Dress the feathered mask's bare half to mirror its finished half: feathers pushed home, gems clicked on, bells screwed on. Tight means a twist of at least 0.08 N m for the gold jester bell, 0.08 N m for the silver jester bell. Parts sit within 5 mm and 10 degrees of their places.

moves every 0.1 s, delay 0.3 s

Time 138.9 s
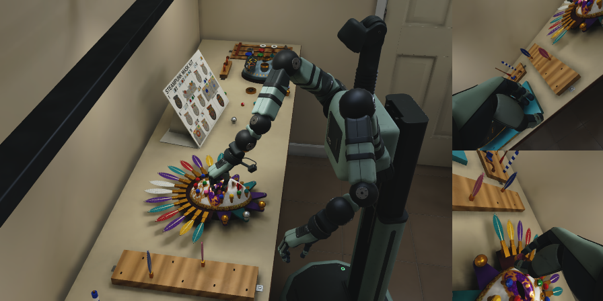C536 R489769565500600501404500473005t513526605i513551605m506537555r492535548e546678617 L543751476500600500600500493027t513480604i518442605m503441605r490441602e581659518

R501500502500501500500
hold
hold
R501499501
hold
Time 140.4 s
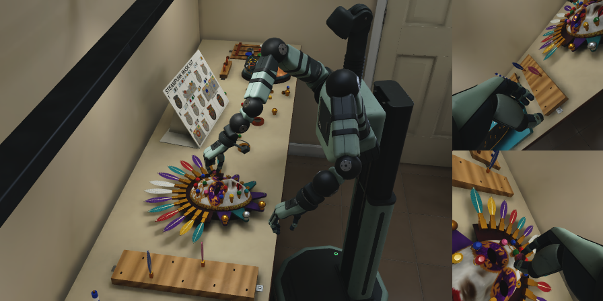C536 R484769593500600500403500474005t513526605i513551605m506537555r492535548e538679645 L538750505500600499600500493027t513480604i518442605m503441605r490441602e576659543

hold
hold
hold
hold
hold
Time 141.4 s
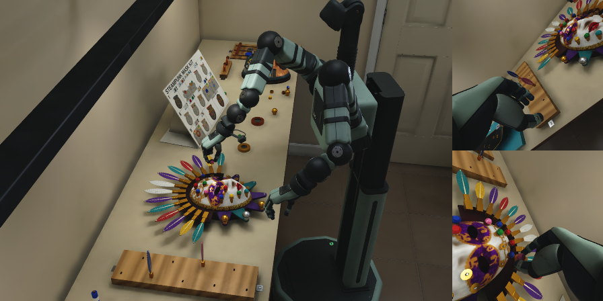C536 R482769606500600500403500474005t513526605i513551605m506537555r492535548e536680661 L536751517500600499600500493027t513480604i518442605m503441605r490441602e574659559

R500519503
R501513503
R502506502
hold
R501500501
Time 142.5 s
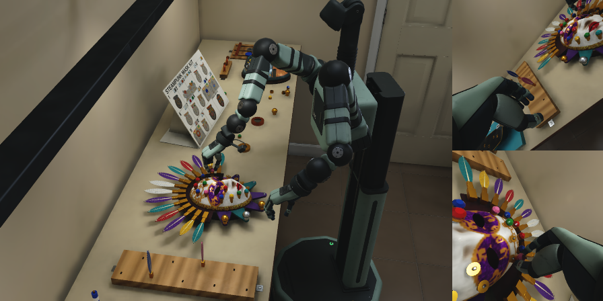C536 R482781607500600500403500474005t513526605i513551605m506537555r492535548e532686659 L536751516500600500600500493027t513480604i518442605m503441605r490441602e574659559

R501503499
R501504500
R500504501
R500503501
R501503501
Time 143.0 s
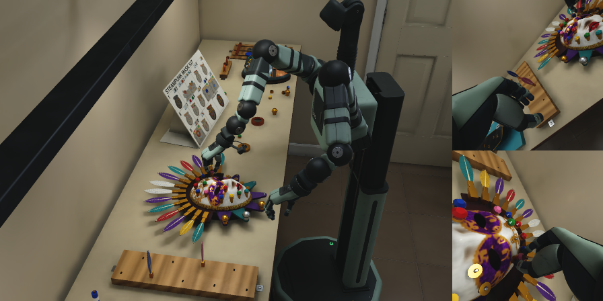C536 R482782606500600500403500474005t513526605i513551605m506537555r492535548e531687658 L536751516500600500600500493027t513480604i518442605m503441605r490441602e574659559

R502503501
hold
hold
hold
hold
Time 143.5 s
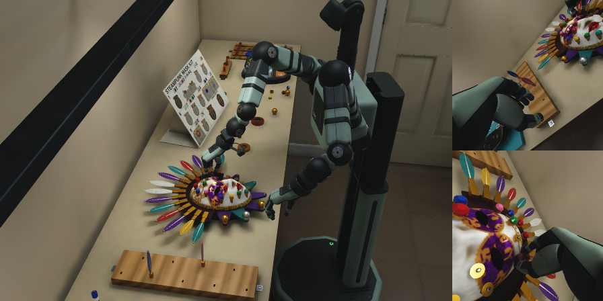C536 R482784606500600500403500474005t513526605i513550605m506537555r492535548e531688658 L536751516500600500600500493027t513480604i518442605m503441605r490441602e574659559

hold
R501500500
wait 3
R501500501500501500500t500504499i500496499
R501500501500502500500t500501500i500499500e496505502
Rt500499500i500501500
hold
Rt501499500i500501500
R502499501t501499500i500502500e497503503
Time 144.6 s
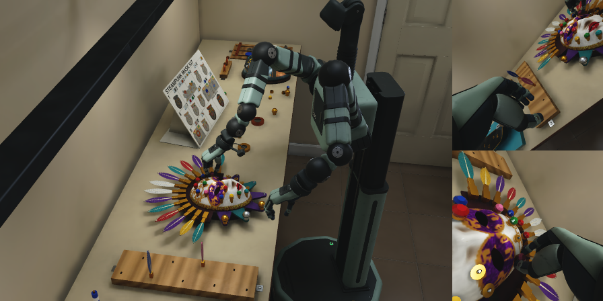C536 R482784606500600500403500475006t512526605i513551606m506537555r492535548e530689658 L536751516500600500600500493027t513480604i518442605m503441605r490441602e573659559

R502496501t500495500i499506500e497502504
R501492502t500493500i500508500m500500502r500499503
R501490502500499500500t500495500r500499505
R501491501500498500500i500503500m500498504
R501494501m499499506r500499504
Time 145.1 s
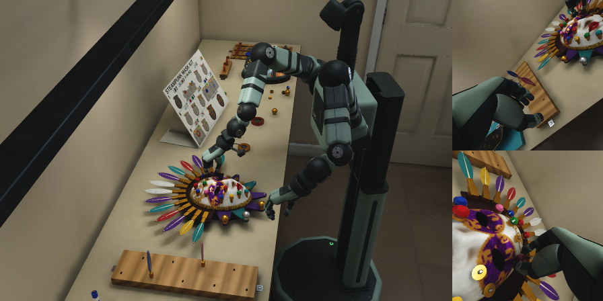C536 R482784606500600500403500476009t513523605i513554606m506537555r492535548e529690659 L536751516500600500600500493027t513480604i518442605m503441605r490441602e573659559

hold
hold
Rr500500501
Rt500503500i500497500
R501500501500501500500t500506500i500494500
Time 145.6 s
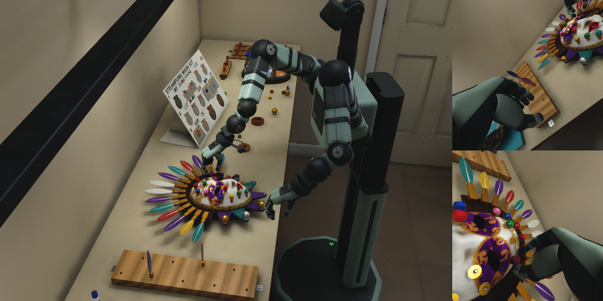C536 R482780606500600500403500474017t513518605i513560606m505536561r492534554e530688660 L536751516500600500600500493027t513480604i518442605m503441605r490441602e574659559

R501500501500502501500t500506500
Rt500506500i500494500
R501500501500499500500t500505500i501494500
Rt500505500i501494500
R501500502500499500500t500505500
Rt500507498i500493498
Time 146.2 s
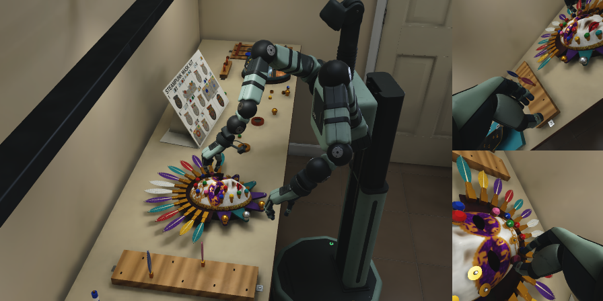C536 R482781606499600500403499476008t513524605i513554606m505536562r492534555e530688660 L536751516500600500600500493027t513480604i518442605m503441605r490441602e573659559

R501500502t500502500i500499500
R501501501t500501500
R501502501
R502504501
R502506502
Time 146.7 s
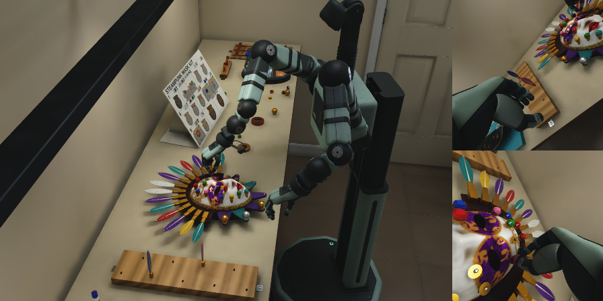C536 R482781606500600500403500474000t513532604i514546605m505536562r492534555e530688660 L536751516500600500600500493027t513480604i518442605m503441605r490441602e573659559

R503507502
R503509502
R503511502
R503512502i499498499
R504514502
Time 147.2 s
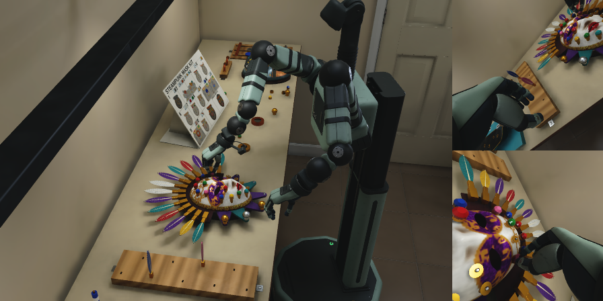C536 R482782606499600500403499474000t513531604i514549606m505536562r492534555e529689660 L536751516500600500600500493027t513480604i518442605m503441605r490441602e573659559

R500500501500500500500
R500499501501500499500i500497499
hold
hold
hold
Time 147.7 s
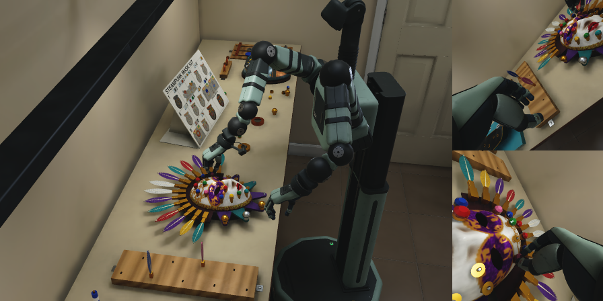C536 R482782606498600499403498474000t512531605i513549606m505536562r492534555e529689660 L536751516500600500600500493027t513480604i518442605m503441605r490441602e573659559

Rt501503499
R502500501t501500499i500501499
R502497501500499499500t501496499i499505499
R502491502t501491499i499509499
R502484505500501500500t500488500i499513500
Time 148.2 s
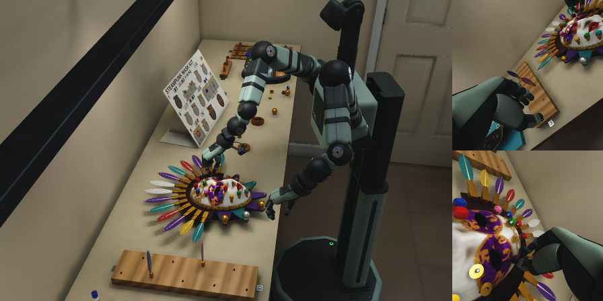C536 R482782606499600500403499474000t512530605i513548605m505536562r492534555e530689660 L536751516500600500600500493027t513480604i518442605m503441605r490441602e573659559

R504481512i499510501
R507488528500503500500i500506501
R509496544500505500500
R511502556500506500500
R513504562499506500500
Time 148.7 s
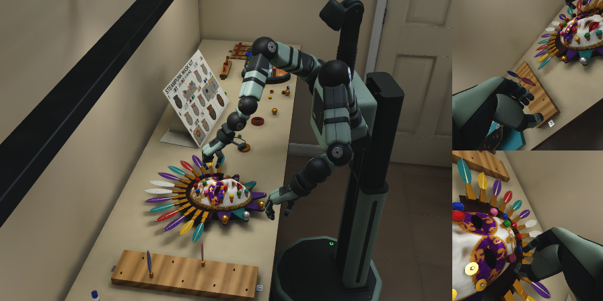C536 R483777608500600501403500475016t513519604i513560605m505536562r492534555e531684662 L536751516500600500600500493027t513480604i518442605m503441605r490441602e574659559

R514505563500507499500
R515504563500507499500
R515504562500507500500e504497546
R514505562500507500500
R513505563501507500500
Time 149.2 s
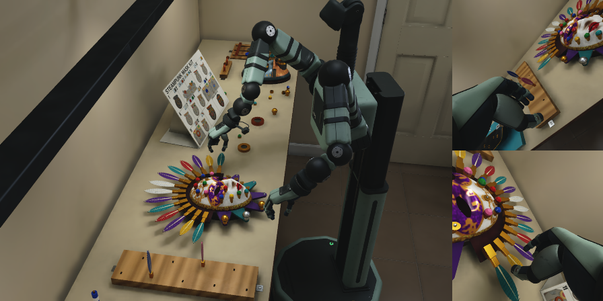C536 R487778636500600500401500485019t513517604i513562605m505536562r492534555e532677682 L536751517500600500600500493027t513480604i518442605m503441605r490441602e573659559

R513505563501507500500
R514505563500507500500
R514505564500506500500
R514504563500506500500e534517562
R514504563501507499500e541521560
